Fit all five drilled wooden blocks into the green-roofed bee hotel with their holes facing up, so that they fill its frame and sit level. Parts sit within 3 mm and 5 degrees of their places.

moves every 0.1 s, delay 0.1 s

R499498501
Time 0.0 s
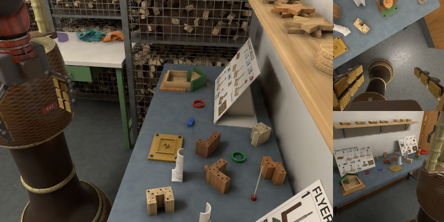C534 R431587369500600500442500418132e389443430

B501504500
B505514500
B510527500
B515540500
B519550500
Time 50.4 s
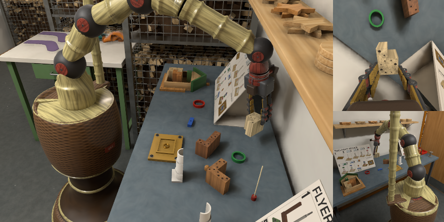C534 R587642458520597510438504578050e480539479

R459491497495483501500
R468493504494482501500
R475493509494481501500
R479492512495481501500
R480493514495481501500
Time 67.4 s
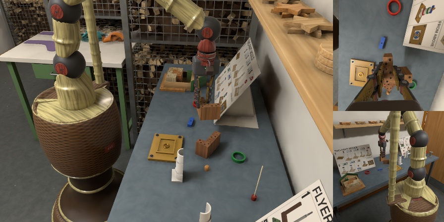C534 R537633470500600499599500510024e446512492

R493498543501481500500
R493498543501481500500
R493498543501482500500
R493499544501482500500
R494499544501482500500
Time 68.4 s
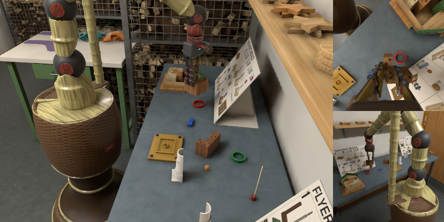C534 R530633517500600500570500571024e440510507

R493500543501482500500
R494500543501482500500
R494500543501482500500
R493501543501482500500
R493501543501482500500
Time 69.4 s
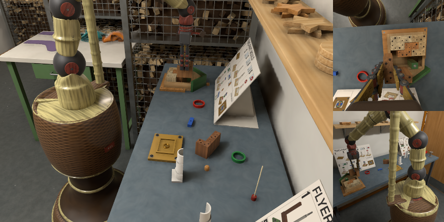C534 R524637563500600499515501599024e443513524

hold
hold
hold
R499500500
R499503500
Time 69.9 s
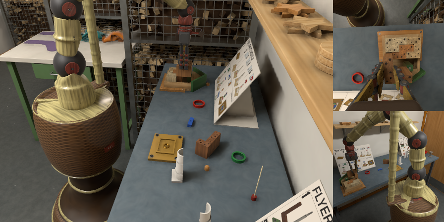C534 R524638566500600500515500599024e443514525

R499506499
R498507499
R498509501
R497509502
R497509502
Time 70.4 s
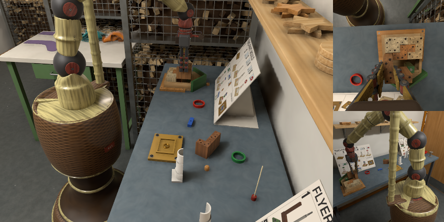C534 R524642567500600500515500599024e445515526

R498509501
R498509501
R499509500
R499511500
R499513499
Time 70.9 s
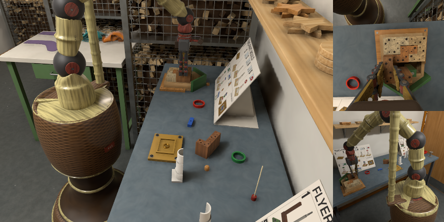C534 R524648567500600500515500599024e447517528

R500513499
R499511499
R499507500
R499503500
R499500500
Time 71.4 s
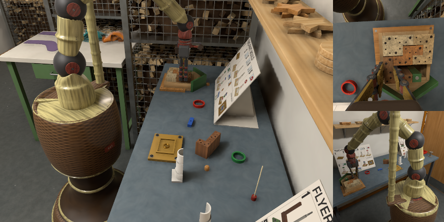C534 R524655567500600500515500599024e451520529

hold
hold
R498499500500500500515
R498499500500500500510
hold
hold
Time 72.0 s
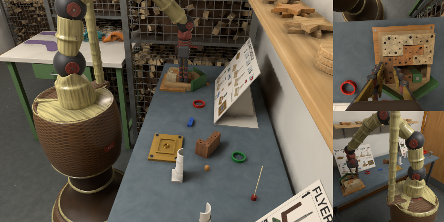C534 R524655567501600500515500599024e451520529

R499498499
hold
R499492500
R499483500
R499477500
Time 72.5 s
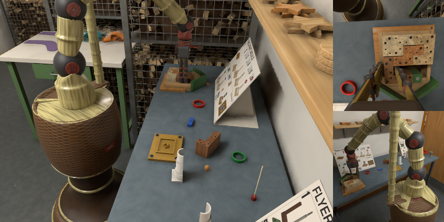C534 R524655567500600500515500599034e450520529

R498476500
R498483499
R499491500
hold
hold
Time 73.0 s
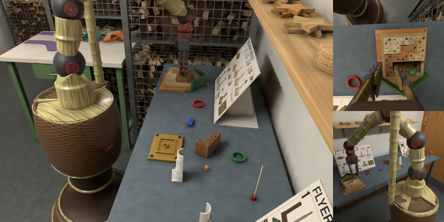C534 R524646567500600500515500599034e447516527

hold
R501494487500501500513
R504491473500504500500
R505491464501510499500
R505493462500515500500
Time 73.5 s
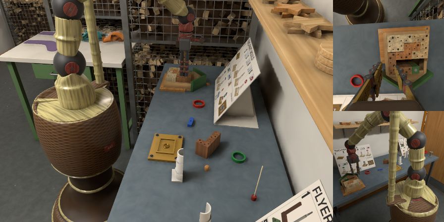C534 R525644562500600500517500599034e446515525

R505494463500518500500
R505495465499518500500
R504496465499518500500
R504496465499518500500
R504496464500519500500
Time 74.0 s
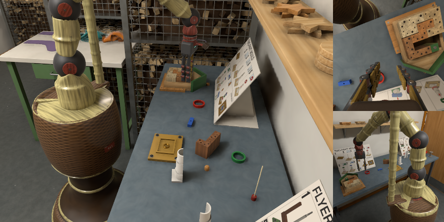C534 R528642543500600501546499589047e445513517

R503497464499519500500
R503498464499518500500
R503498465499518500500
R502498465499518500500
R502499465499518500500
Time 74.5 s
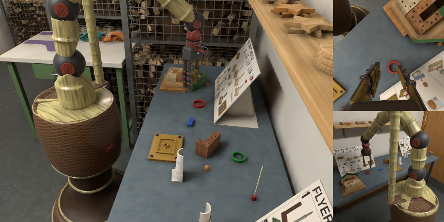C534 R531642524500600501574499568047e445513510

R502499465499519500500
R502500465499519499500
R502500465499518499500
R502500464500518500500
R503500464500518500500
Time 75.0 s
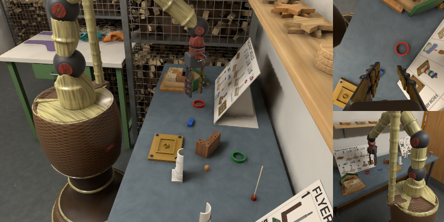C534 R533642505501600501592499539047e446513503

R503500465499518500500
R504499465499518500500
R504499465499519500500
R504500465499519500500
R505499465499518500500
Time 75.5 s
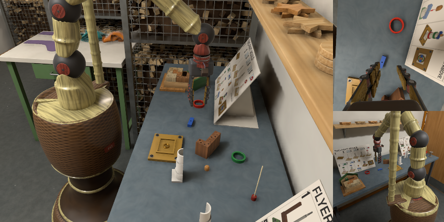C534 R535643486500600501600500506047e449514496

R505498465499518500500
R505499465499518500500
R505499465499518499500
R505499465499518499500
R506499465500519500500
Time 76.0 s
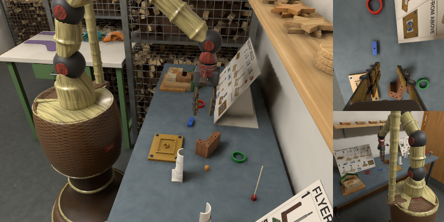C534 R539643467500600500596500472047e453517489

R506499465500519500500
R507500463499518500500
R507500462499516500500
R506501466499510500500
R504502472499505499500
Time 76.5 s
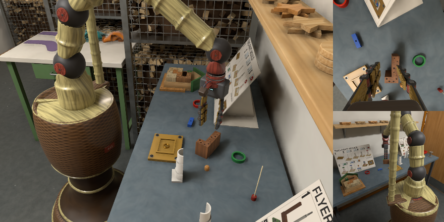C534 R543644448500600501582501442047e458522480

R502501484
hold
hold
hold
R498508502
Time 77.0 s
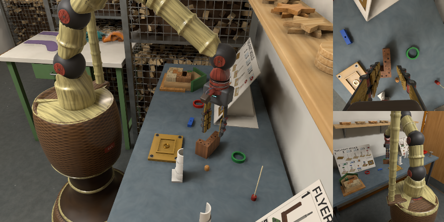C534 R545645440500600500579500439047e460524477

R498518505
R498522505
R498519502500499500500
R498511500
hold
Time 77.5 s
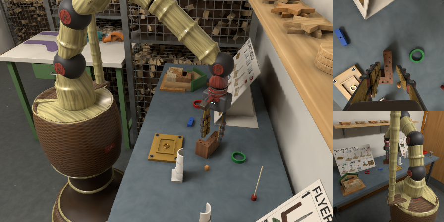C534 R545654442500600500579500439047e463527476

hold
hold
R498498500500500500460
R498498500500500500460
R499498500500500500460
hold
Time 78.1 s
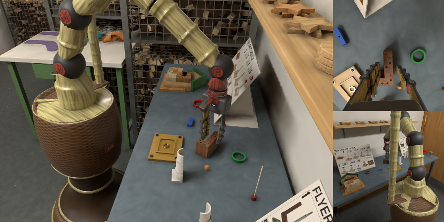C534 R544655442500600500580500439047e463527476

R499499500500500500460
R498498500500500500460
R498498500
hold
hold
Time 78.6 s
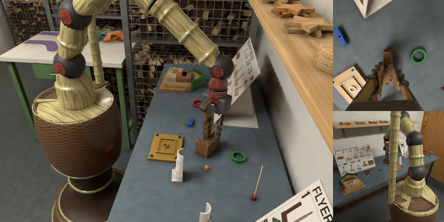C534 R544655442500600500580500439025e463527476

hold
R499496500
R499484500
R499469502500501499500
R498460509500506499500
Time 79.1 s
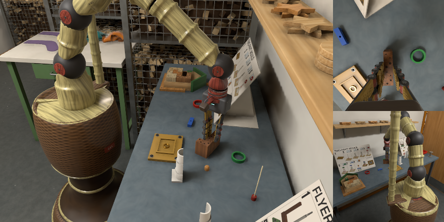C534 R544653442500600500580500439024e463526476

R496460518500512500500
R496470526500516501500
R495480529501518501500
R494489532501519500500
R494491532500519500500
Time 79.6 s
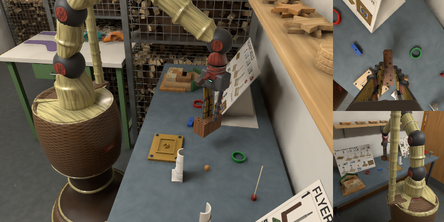C534 R543637452500600500564500423024e455518483

R493493533500519500500
R493494533501519500500
R494495533501519500500
R494496533501519500500
R494496534501519500500
